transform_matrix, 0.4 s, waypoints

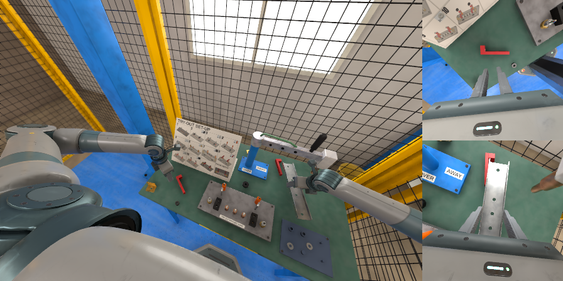R 619 -259 936, 36 7 -93, 24 -97 2, 62. L 378 380 988, 0 0 -100, -47 -88 0, 25. Base. Camera 129 31 1667, 63 26 -73, 39 -92 0
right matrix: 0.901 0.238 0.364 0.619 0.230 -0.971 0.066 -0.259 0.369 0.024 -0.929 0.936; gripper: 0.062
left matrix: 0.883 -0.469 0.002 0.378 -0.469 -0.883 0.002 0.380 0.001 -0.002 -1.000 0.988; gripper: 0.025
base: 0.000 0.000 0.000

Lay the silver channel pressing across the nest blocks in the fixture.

right matrix: 0.762 0.593 0.260 0.543 0.567 -0.805 0.175 -0.174 0.313 0.014 -0.950 0.978; gripper: 0.052
left matrix: 0.461 -0.887 -0.002 0.349 -0.887 -0.461 -0.002 0.469 0.001 0.003 -1.000 0.947
